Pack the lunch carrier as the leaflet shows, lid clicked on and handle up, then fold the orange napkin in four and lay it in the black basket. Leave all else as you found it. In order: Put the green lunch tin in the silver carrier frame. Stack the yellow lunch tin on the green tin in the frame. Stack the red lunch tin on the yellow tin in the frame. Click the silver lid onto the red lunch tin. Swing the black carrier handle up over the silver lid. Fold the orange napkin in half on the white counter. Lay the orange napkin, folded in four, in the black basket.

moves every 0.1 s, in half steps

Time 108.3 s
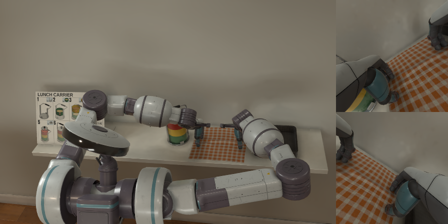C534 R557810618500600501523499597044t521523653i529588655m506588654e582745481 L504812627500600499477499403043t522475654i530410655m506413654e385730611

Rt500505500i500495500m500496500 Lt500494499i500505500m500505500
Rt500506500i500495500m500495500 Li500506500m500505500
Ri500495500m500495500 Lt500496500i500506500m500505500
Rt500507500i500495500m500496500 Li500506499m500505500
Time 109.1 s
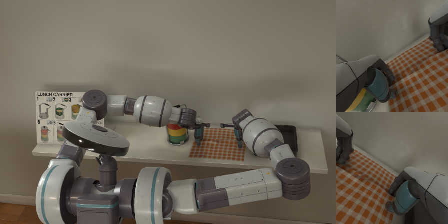C534 R557810618500600501523499597023t522532653i529576655m506576654e582745481 L504812627500600499477499403023t522466653i530419654m506426654e385730611

Ri500495500m500495500 Lt500496500i500504500m500505500
Rt500504500i500495500 Lt500495500i500505500m500505500
Rt500504500i501494500m500495500 Li500505500m500505500
Rt500505500i501494500m500495500 Lt500495500i500506500m500505500
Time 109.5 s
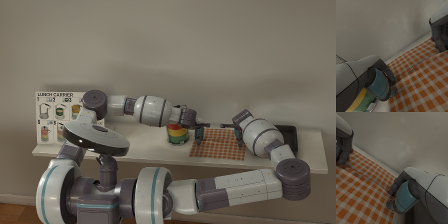C534 R557810618500600501523499597014t521536653i530570655m506570654e582745481 L504812628500600500477500403014t522461653i530422655m506432654e385730611

R502510500t500505500i500494500m500495500 Lt500495500i500507500m500505500
Rt500506500i500494500m500495500 Lt500495500i500508499m500505500
Rt500506500i500494500m500495500 Lt500495500i500509499m500505500
Rt500507500i500494499m500495500 Lt499495500i500509499
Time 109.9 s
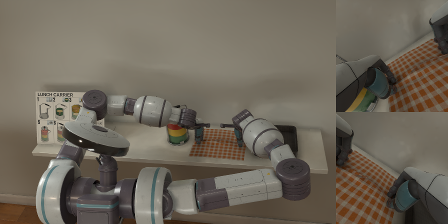C534 R557810618500600501523500597004t521539654i530564655m506564655e582745481 L504811628500600500477500403003t522456653i530427656m506438655e384730611

Rt500508499m500496500 Lt499495500i500508499
Rt500509499m500497500 Lt500495500i500509499
Rt500509499 Lt500494500i500508499
Lt500499500i500507499
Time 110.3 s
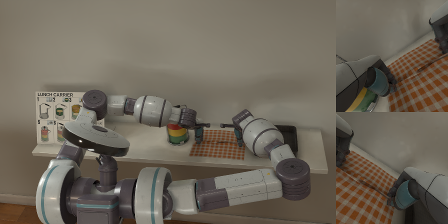C534 R557810618500600501523500597000t521543654i530561655m506561655e582745481 L504811628500600500477500403000t522453654i530434656m506438655e385730611

Rt500505499 Lt500494498i499505498m500503499
Rt501509497i500495498m500498499 Lt500489497i499507497m500505498
Rt501514496i499492497m500497498 Lt501484495i499509496m500506497
Rt501517495i499491497m500496498
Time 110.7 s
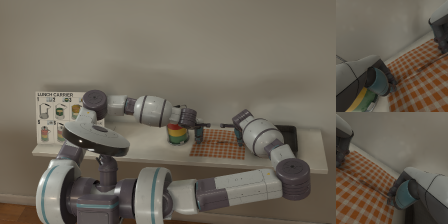C534 R557810618500600501523500597000t521544654i530562655m506559654e582745481 L504811627500600499477499403000t521452654i530436655m505438655e385730611

Rt501516495
hold
hold
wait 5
R504496502 L500496502
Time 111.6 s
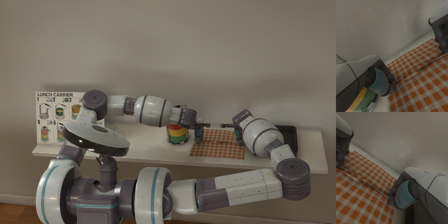C534 R557810618500600501523500597000t521544654i530561654m506558654e582745481 L504811627500600499477499403000t521452654i530436655m505438655e385730611

R504484502 L500484502e498482496
R502474502e500500498 L502474502
R498472498e500502496 L500472498
R498484498e500502500 L498484498
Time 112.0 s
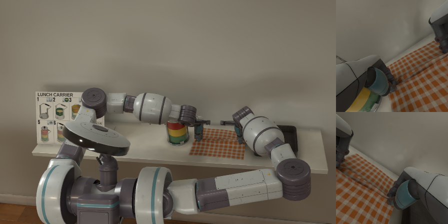C534 R557805618500600501523499597000t521544654i530561654m506558654e582745480 L504807628500600499477499403000t521452654i530436655m505439655e384726610

hold
hold
hold
hold
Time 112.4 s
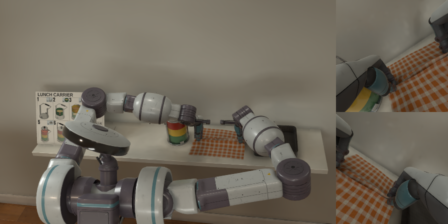C534 R557805618500600501523499597000t521544654i530561654m506558654e582745480 L504807628500600499477499403000t521452654i530436655m505439655e384726610

R500500498
hold
L502506500
L502510500t501486495i500508497m501504498
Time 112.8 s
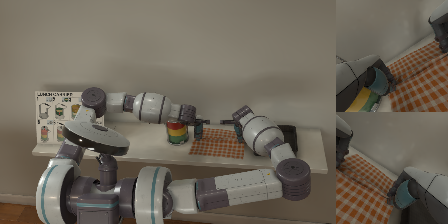C534 R557805618500600501523499597000t521544654i530561654m506558654e582745480 L504807628500600499477499403000t521452654i530436655m505439655e384726610

L500512500498500500500t501493497i500501499m501498499
L500508502t500506499i500490500m500487500
L500504504496500500500t500513500i500483500m500480501
L502502506t500516500i500483500m500482500
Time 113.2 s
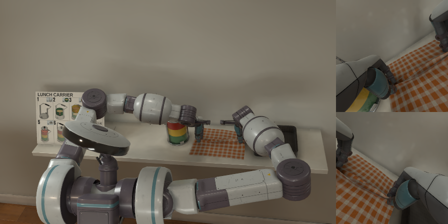C534 R557805618500600501523499597000t521544654i530561654m506558654e582745480 L504809628500600498477498403007t521456653i530429654m506428655e384728611

L502500508498500502500t500511500i500489500m500490500
L502500506t500504500i500496500
L502500506
L502502506
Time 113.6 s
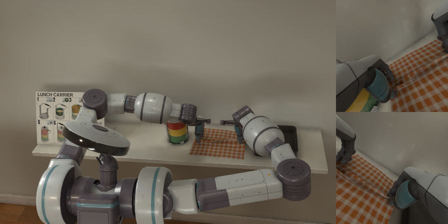C534 R557805618500600501523499597000t521544654i530561654m506558654e582745480 L504808630499600497477497403028t522466653i530418654m506418655e385728611

L502500506
L502500506
L502500506
hold
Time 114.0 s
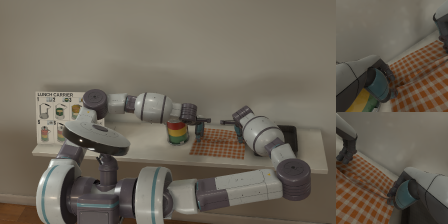C534 R557805618500600501523499597000t521544654i530561654m506558654e582745480 L505809631499600497477497403028t522466653i530418654m506418655e385729611

hold
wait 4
L498504500t500497500i500502500m500502500
L498508498t500498500i500501500m500501500
L500514498t500494499i500503499m500502499
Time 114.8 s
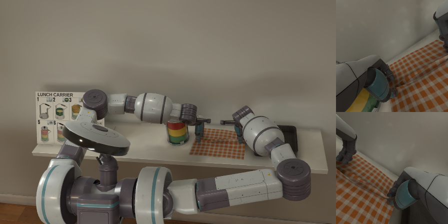C534 R557805618500600501523499597000t521544654i530561654m506558654e582745480 L504809631499600497477497403026t522465653i530419655m506419655e385729611

L500516498t500499500i500501500m500502500
L500514500t500499500m500501500
L500512500t500496499i500502500m500501500
Lt501491498i500505499m500503499
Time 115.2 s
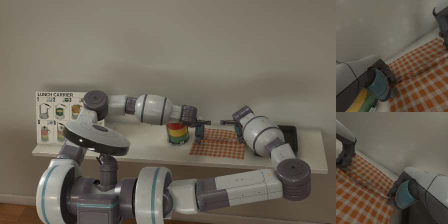C534 R557805618500600501523499597000t521544654i530561654m506558654e582745480 L504812631499600497477497403020t522462653i530421654m506421654e385731611

Lt501489497i500506498m500503499
Li500505499m500503499
Lt500497499
Lt499501501i500499501m500500501
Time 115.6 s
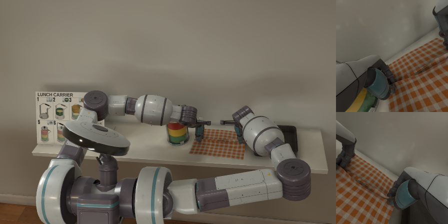C534 R557805618500600501523499597000t521544654i530561654m506558654e582745480 L504812631499600497477497403006t522452651i530427653m506424653e385731611

Li500499501
L500506498500500500500t500498500i500501500m500501500
L500508498t500496499i500503500m500502500
L500508496500500500500t500495499m500503500
L498508496i500502500e502494498
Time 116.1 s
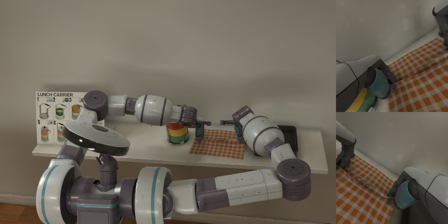C534 R557805618500600501523499597000t521544654i530561654m506558654e582745480 L505812630500600498477498403001t522450651i530430653m506427653e385731611

L498508494t500497499i500502499m500502500e502494498
hold
Li500502500m500501500
hold
hold
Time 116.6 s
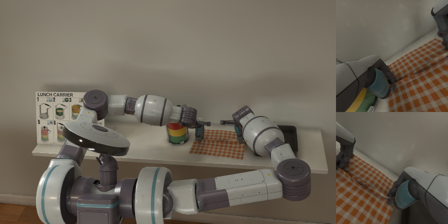C534 R557805618500600501523499597000t521544654i530561654m506558654e582745480 L504812630500600498477498403000t522449650i530430653m506429653e385730611

Lt500497499
hold
L498508498
Li500502499m500501500
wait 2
L498492496500500500500
L498478492502500500500
L498470492
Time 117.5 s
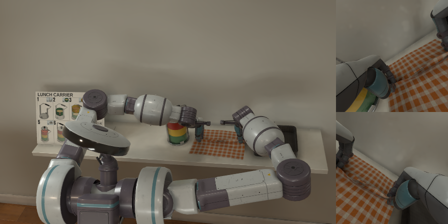C534 R557805618500600501523499597000t521544654i530561654m506558654e582745480 L504810629500600499477499403000t522449650i530430653m506430653e384728611

L498472494
L498484496
hold
hold
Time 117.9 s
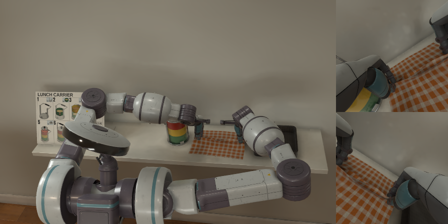C534 R557805618500600501523499597000t521544654i530561654m506558654e582745480 L504806628500600499477499403000t522449650i530430653m506430653e384727610

hold
hold
hold
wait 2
R502480508502500498500 L504480506504500500500
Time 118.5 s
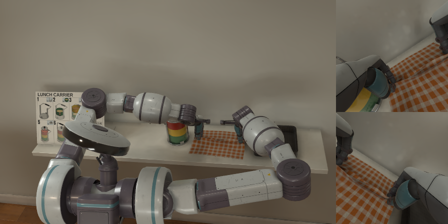C534 R557805618500600501523499597000t521544654i530561654m506558654e582745480 L504806628500600499477499403000t522449650i530430653m506430653e384727610

R503458516504500498500 L505456514506500498500e500472492
R503432522506500498500 L507430522508500498500e497458488
R504418528508500498500 L506416528510500497500e495458488
R506412536510500497500 L510412533510502497500e497462488
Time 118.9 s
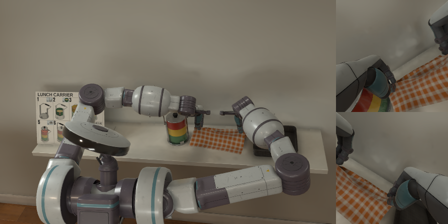C534 R558790624501600506523494597000t521544654i530561654m506558654e581740482 L506791634502600506477506403000t522449650i530430653m506430653e384720608

R508418543510502497500 L510416537510500497500e497460486
R511424547512502497500 L511424545512500499500
R513436549512500497500 L511434549512500497500
R511462547514500497500 L511458547514500497500
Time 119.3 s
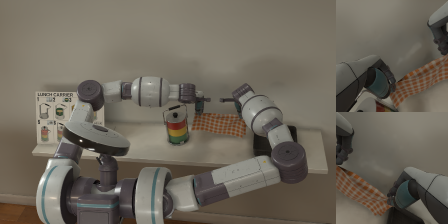C534 R560774634504599514523485596000t521544654i530561654m506558654e579731487 L508776643503599514477514404000t522449650i530430653m506430653e384713606

R510490541516500497500 L510486543516500497500
R505530518514500497500 L507526522516500497500e502508502
R500558494514500497500 L500556498514500495500e500514506
R492564467 L494566468510500497500e498514506
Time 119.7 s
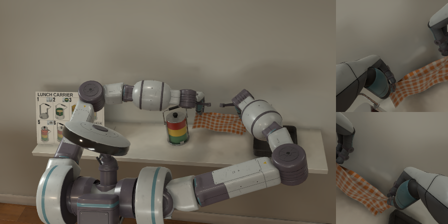C534 R561782637506597524523476594000t521544654i530561654m506558654e580733487 L509782647506597524478525406000t522449650i530430653m506430653e385714606

R487554445506500498500 L487556445e498508504
R484544433 L484544433e498508504
R482540429 L484540429e498504502
R482540429 L484542429e504504500
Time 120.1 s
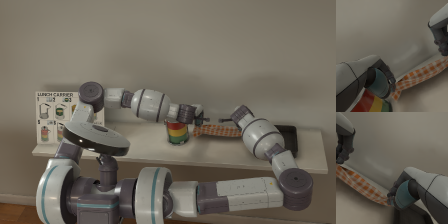C534 R558790625507596526522473594000t521544654i530561654m506558654e582752475 L506791634507596526478526406000t522449650i530430653m506430653e384716607

R482542431 L484542429e508506500
R482542431 L484540429e510508501
R482540429 L484540429e516510499
R484540429 L484542429e512522505
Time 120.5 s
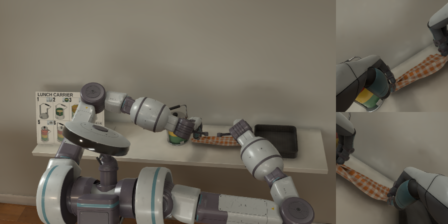C534 R554800608506596526522473594000t521544654i530561654m506558654e580774462 L502800618507596526478527406000t522449650i530430653m506430653e386717607

R484538431 L484540431e511548513
R484534435 L486534435e509562517
R483528441 L485530441e505570518
R489518451 L489522451e505572516
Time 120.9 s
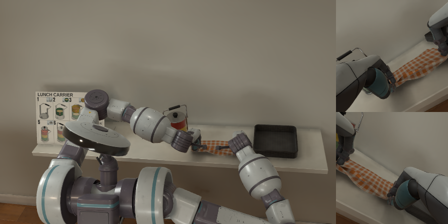C534 R551806594506596526522473594000t521544654i530561654m506558654e572793450 L499807604507597525478526406000t522449650i530430653m506430653e387729610

R492512463 L490514463e503564512
R495508482 L495508480e504540506
Le502516502
R500502500
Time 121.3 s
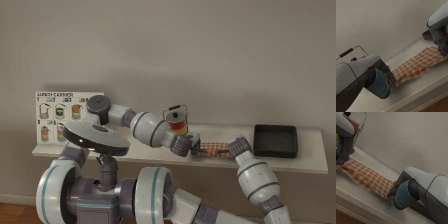C534 R550808591506597525522474594000t521544654i530561654m506558654e570798446 L498808600506597525478526406000t522449650i530430653m506430653e387738612

hold
hold
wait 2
L500500498
hold
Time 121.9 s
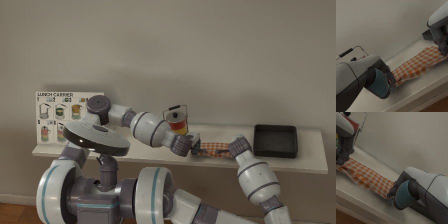C534 R550808591506597525522474594000t521544654i530561654m506558654e570798446 L498808600506597525478526406000t522449650i530430653m506430653e387738612

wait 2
Rt501513496i500494498m500501500 Lt500499500i500501500m500499500
Rt501503498i500505501m500510501 Lt500507502i500495501m500494501
Rt500492499i500517502m500519501 Lt500515503i500489502m500489502
Rt501488499i500518500m500524502 Lt500518503i500487502m500488502
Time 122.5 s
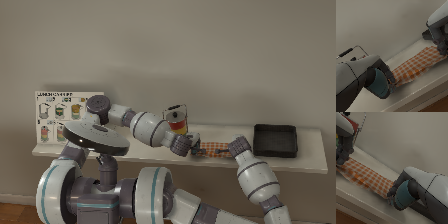C534 R550808591506597525522474594001t521544653i530565656m506567654e570798446 L498808600506597525478526406009t522455652i530426654m506424654e387738612

Rt501487500i500520499m500516500 Lm500492501
Rt500493501i500512499
Ri500506500
Ri500501500
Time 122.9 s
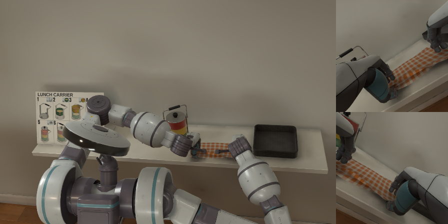C534 R550808591506597525522474594031t521532654i530583655m506583654e570798446 L498808600506597525478526406030t522467654i530417655m506417655e387738612

Rt500501500
hold
R500490496 L498490498
R498470492 L498472494
R495450488500496500500 L497452488e498470496
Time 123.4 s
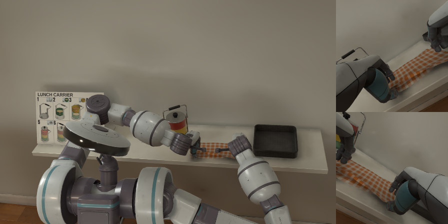C534 R550805590506597525522474594030t521533654i530583655m506583654e570798446 L498806599506597525478526406030t522467654i530417655m506417655e387737612

R493436488498490500500e506494504 L493434486e494460494
R490444493496482500500t500497499i500503500m500503500e511476515 L487422489e484454491
R488468505494472498500t500494499i500506500m500507500e515468513 L480412495e472452492
R487490511494466498500t500490500i500509500m500510500e515470513 L472412500e466454498
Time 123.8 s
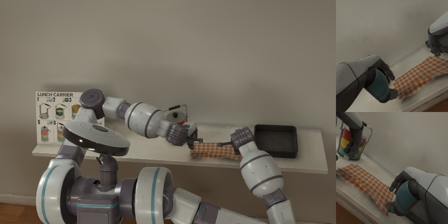C534 R547794589504597523506476597038t521529653i530587655m505587654e572793448 L494788597506597525478526406030t522467654i530417655m506417655e384728611

R487496515494462498500t500489500i500511500m500511500 L470410506e462454494
R487498515494462498500t500488500i500511500m500511500 L469430508e462464496
R487496515494462496500i500508500m500508500 L472460506e468478498
R487498515494462496500 L478486505
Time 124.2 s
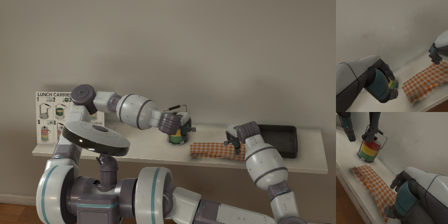C534 R544793592501598520478481596062t521517653i530599655m505600654e575786452 L488775598506597525478526406030t522467654i530417655m506417655e375720610

R487498517494462498500i500502500
R489500515494464498500 L498500502
R489500515494464498500 L500502500
R487498515494464498500
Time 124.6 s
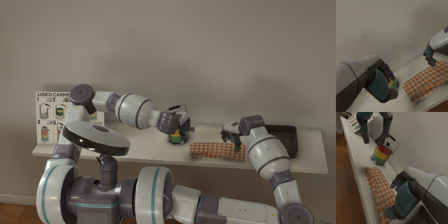C534 R542793595498599515452486587064t521515653i530600655m505601654e578778458 L487775599506597525478526406030t522467654i530417655m506417655e374720610

R485496515494462498500
R485496515494462498500
R487498515494464498500
R487500515494464496500
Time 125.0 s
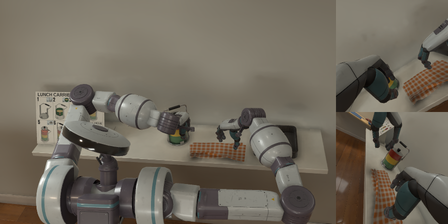C534 R539793598497599510430491571064t521515653i530600655m505601654e581765467 L487775599506597525478526406030t522467654i530417655m506417655e374720610

R487498515494462496500
R487498515492462498500
R487498515492464498500
R485498515494464498500
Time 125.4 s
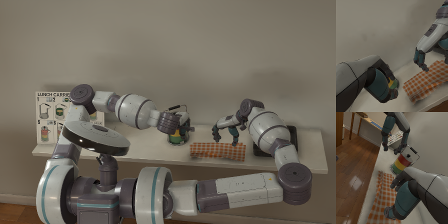C534 R536792601498600505413496549064t521515653i530600655m505601654e582747477 L487775599506597525478526406030t522467654i530417655m506417655e374720610

R485498515494462496500
R483500519494464496500e488436569
R474500529494468496500e486444573
R468504532494476498500e484452569
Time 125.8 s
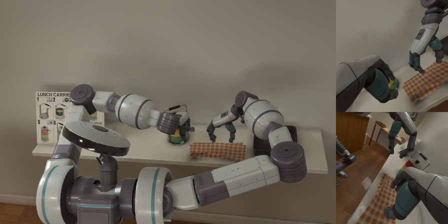C534 R531792606500600501403500526064t521515653i530600655m505601654e580734491 L487775599506597525478526406030t522467654i530417655m506417655e374720610

R470506530
R479506521
R492500508502500500500
hold
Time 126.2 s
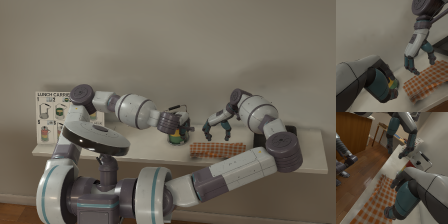C534 R527793609500600500403500523064t521515653i530600655m505601654e577729499 L487775599506597525478526406030t522467654i530417655m506417655e374720610

hold
hold
R500502502
hold
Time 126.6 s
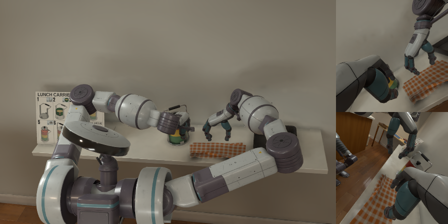C534 R527793609500600500403500523064t521515653i530600655m505601654e578729499 L487775599506597525478526406030t522467654i530417655m506417655e374720610

R500500500
hold
R500508500
R498526500500498500500
R498544500
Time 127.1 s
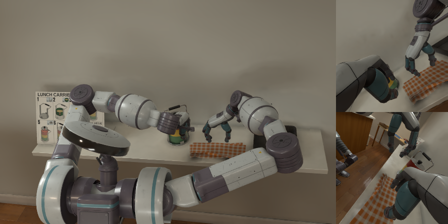C534 R527797609500600500403500522064t521515653i530600655m505601654e578729499 L487775599506597525478526406030t522467654i530417655m506417655e374720610

R498558502500496502500
R498558502
R498550500500498500500
R498536500
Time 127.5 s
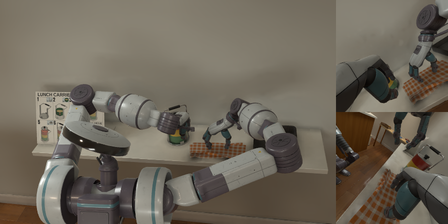C534 R527808610499600500402499521064t521515653i530600655m505601654e578732502 L487775599506597525478526406030t522467654i530417655m506417655e374720610

R500526498
R500516500
R500508500
hold
hold
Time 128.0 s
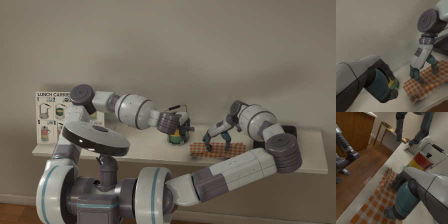C534 R526810610500600500402500521065t521515653i530600655m505600654e578733502 L487775599506597525478526406030t522467654i530417655m506417655e374720610

hold
Rt500500501
R500508500
Rm501501501
Ri500501500
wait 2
Rt500503500i500496500m500496500
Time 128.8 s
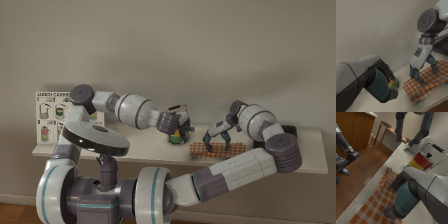C534 R526810610500600501402500521065t521515654i530601655m506601655e578732502 L487775599506597525478526406030t522467654i530417655m506417655e374720610

Rt500504500i500495500m500495500
hold
hold
Rt500501500
Rt500505499i500497499m500498499
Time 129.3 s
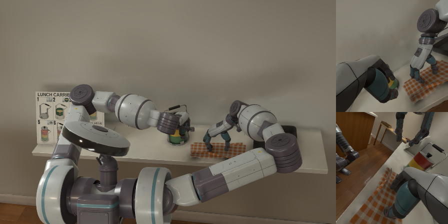C534 R526810610500600501402500521060t521516654i530597655m506596655e578732502 L487775598506597525478526406030t522467654i530417655m506417655e374720610

Rt500510499i500494499m500497499
Rt501513498i500492499m500496499
Rt501512499i500493500m500496500
Rt501510499i500494500m500495500
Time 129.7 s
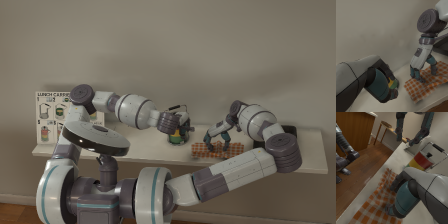C534 R526810610500600500402500521045t522526652i530590654m506592654e578732502 L487775599506597525478526406030t522467654i530417655m506417655e374720610

Rt500507500i500494500m500495500
Rt500506500i500494500m500495500
Rt500506499i500494499m500495499
Rt500506499i500495499m500495500
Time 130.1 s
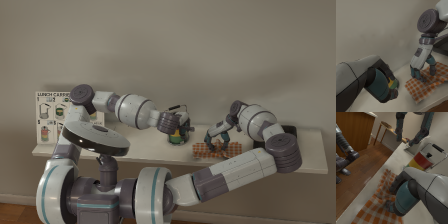C534 R526810610500600500402500521031t522533652i530583654m506586653e578732502 L487775598506597525478526406030t522467654i530417655m506417655e374720610

Rt500506499i500495499m500495500
hold
Rt500504500i500497500m500497500
Rt500504500i500497500m500497500
